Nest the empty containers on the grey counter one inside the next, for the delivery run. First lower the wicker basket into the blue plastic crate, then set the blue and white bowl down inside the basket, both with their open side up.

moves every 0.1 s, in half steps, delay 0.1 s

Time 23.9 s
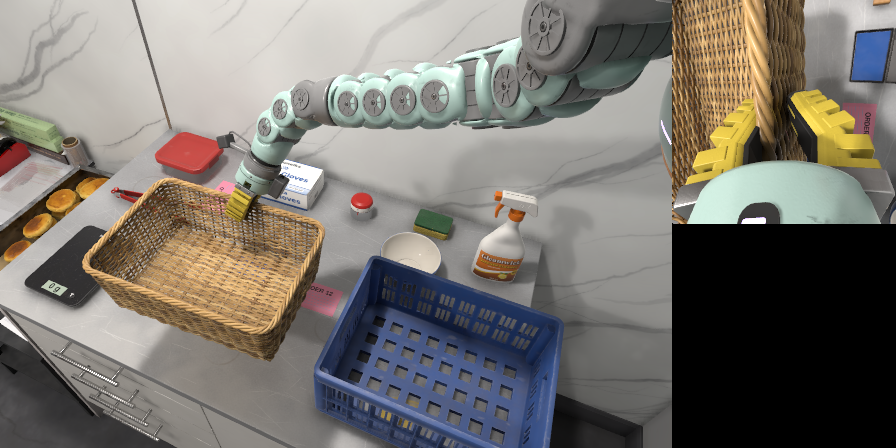C547 R452658409453585478523536590007e509595403

R502474501e500478500
R501484498e503490499
R501494498e503498502
hold
hold
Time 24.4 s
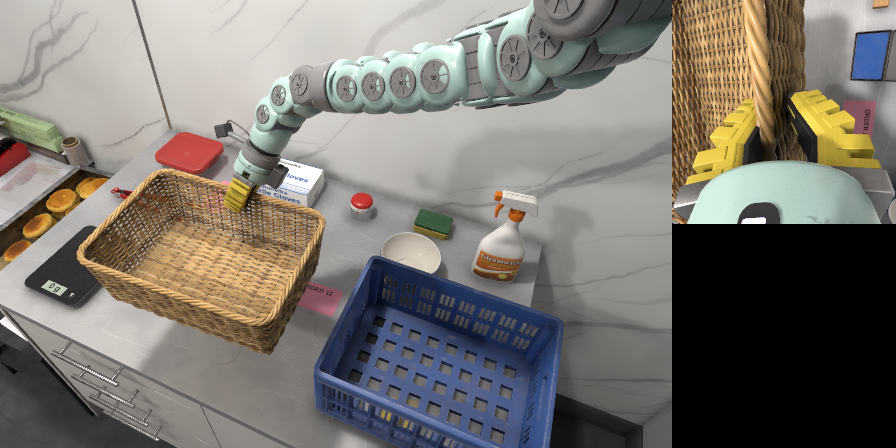C547 R452654409453585478523536590007e508589403

hold
hold
hold
Re503514490
hold
Re505522484
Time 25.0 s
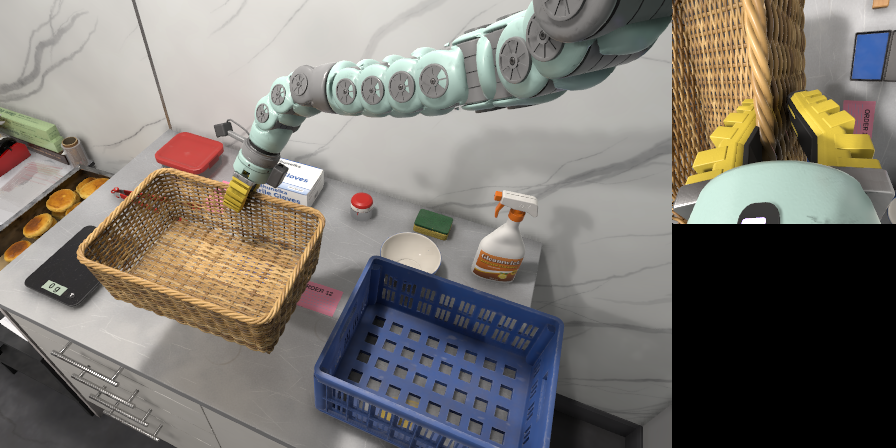C547 R452653409453585478523536590007e508590402

R498496499
Re502516489
hold
hold
hold
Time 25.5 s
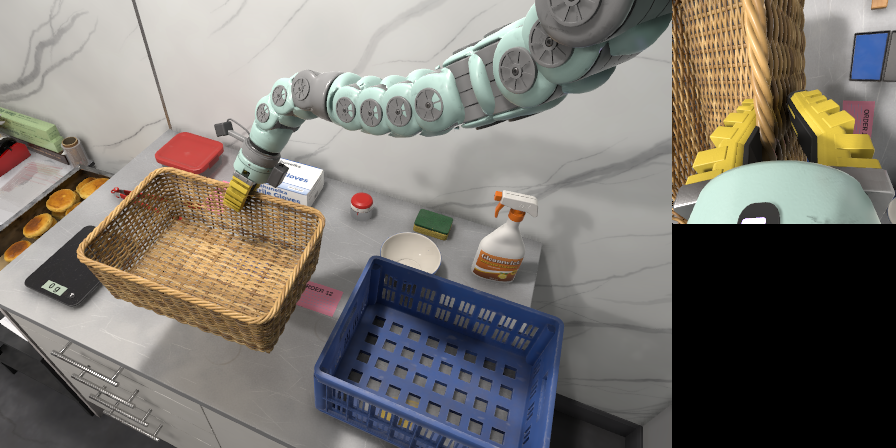C547 R452653409453585478523536590007e509594399

R498496499e499510495
Re499510495
R496492502499500502500
hold
R494492499
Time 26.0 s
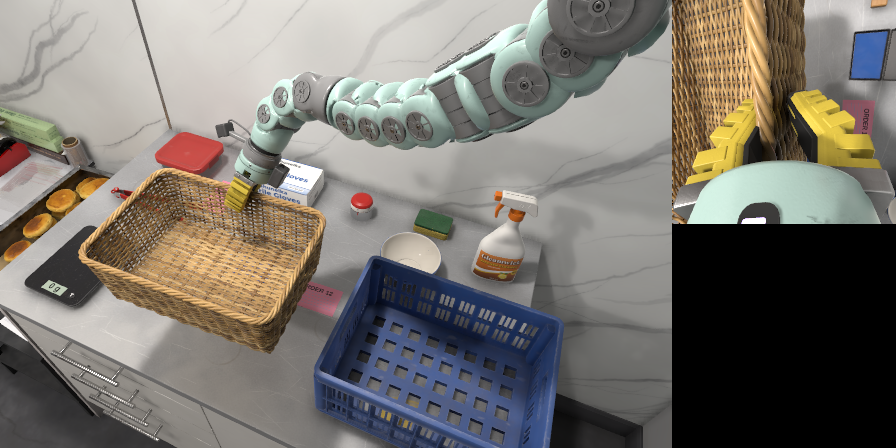C547 R452653409453585478523536590007e508596398

hold
hold
R502496501
hold
hold
hold
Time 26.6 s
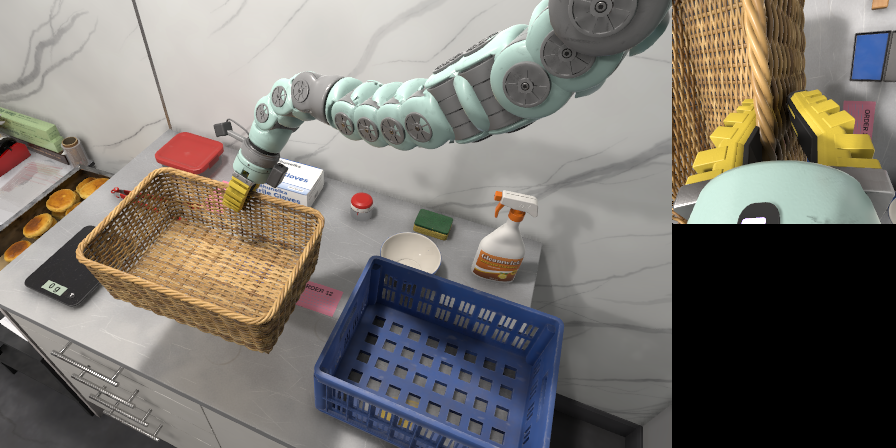C547 R452653409453586478523536590007e508596397

hold
hold
R521498496496502502500e526514494
R547500490e558528487
R575506486e581538487
R584506482497500501500
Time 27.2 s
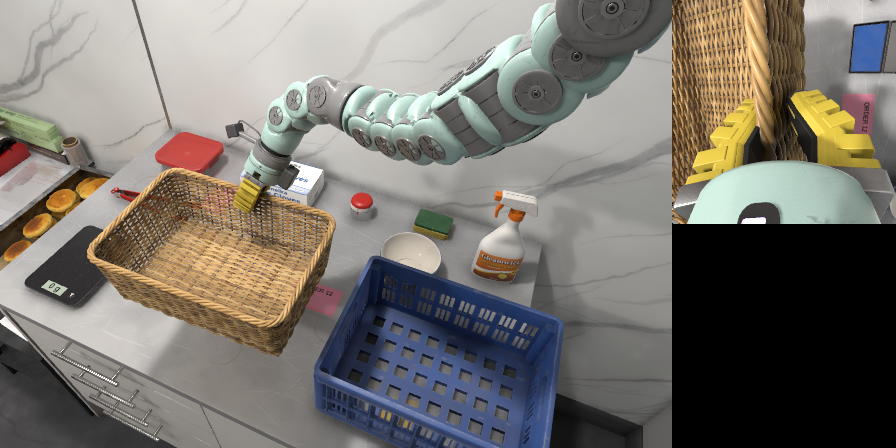C547 R459654408453585478524536590007e514599396

R595508476496502500500
R597508475
R599508476
R601508477496502500500
R603508478
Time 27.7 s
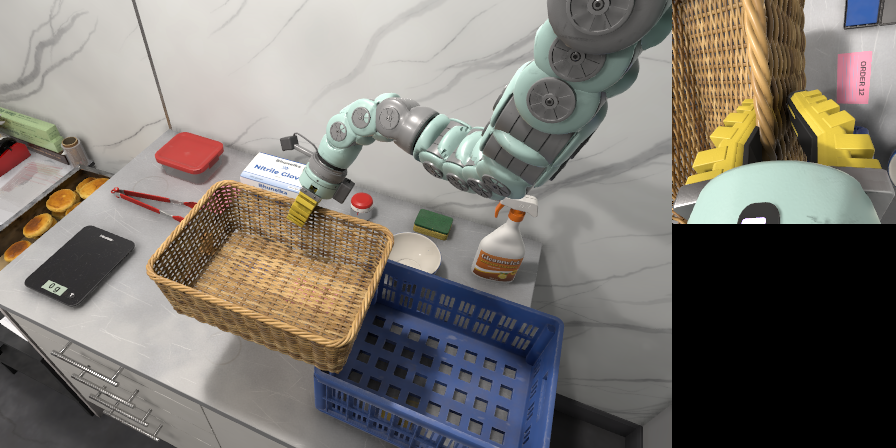C547 R485656401453586479525536590007e541608390

R600508479
R602508480495504501500e592500465
R601508477e590494464
R603508478e585490461
R603510478496502500500e577488459
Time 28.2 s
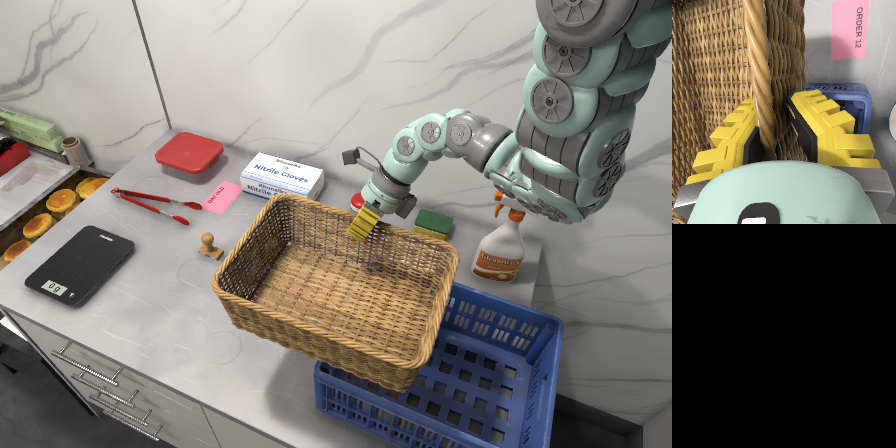C547 R512658395452585479526536589007e566609381

R601508477496502500500e572482456
R602506476e566478453
R603506478496504500500e561476454
R603508478e550480453
R598508478e536488449
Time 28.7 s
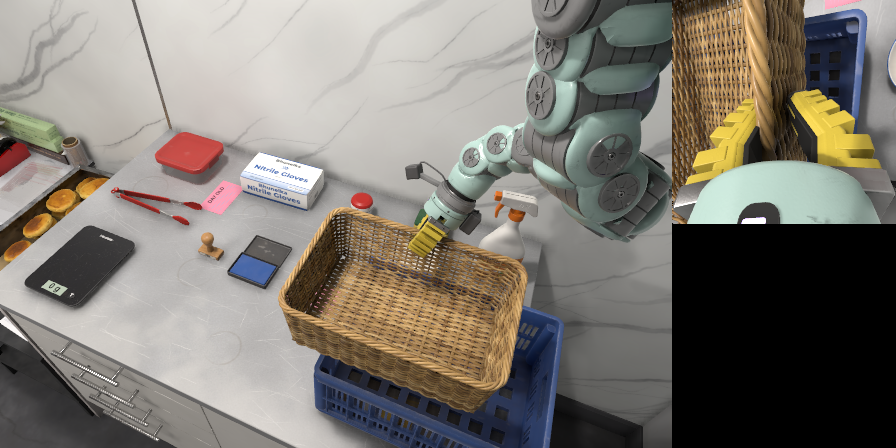C547 R539660388453586479528537589007e585604368

R591506479495502501500e524498454
R575504483e517498466
R554502490e510500478
R530502496e505500491
Re502500497
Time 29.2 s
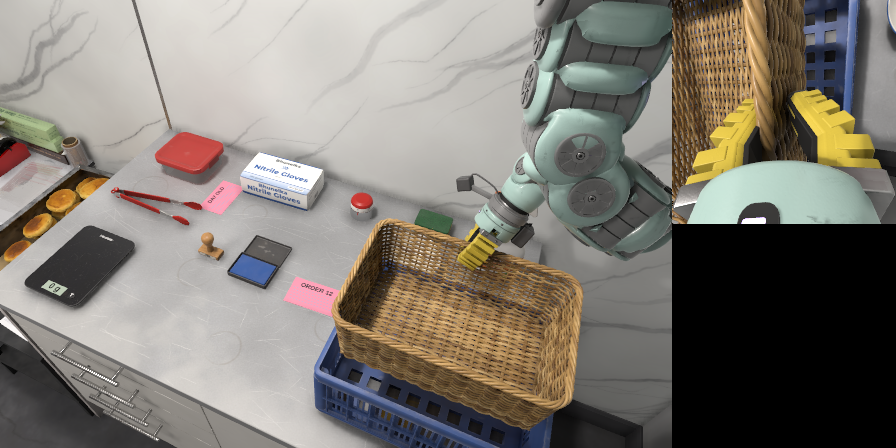C547 R559662384452585479528537589007e591603357

R502498501496502500500
hold
hold
R496524502506500497500
R492552502517498491500
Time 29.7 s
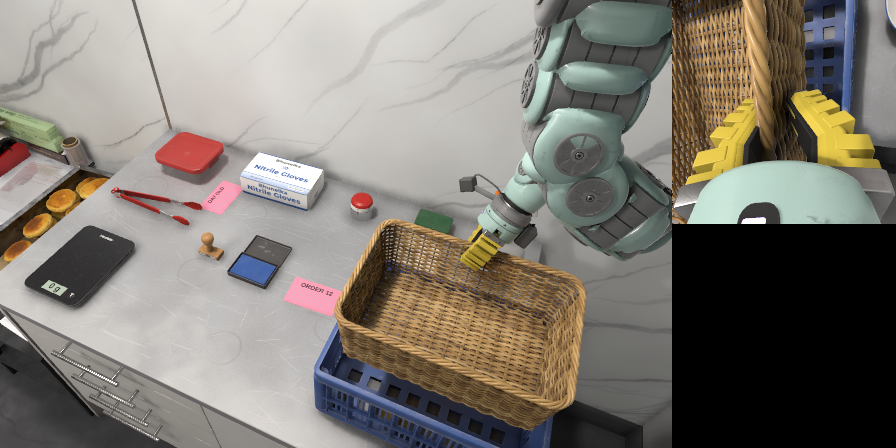C547 R559663384453586480529537588007e591602357

R491566499522498490500
R492566502522500490500
R494568499521500491500
R497564498521500491500
R500560493519502490500
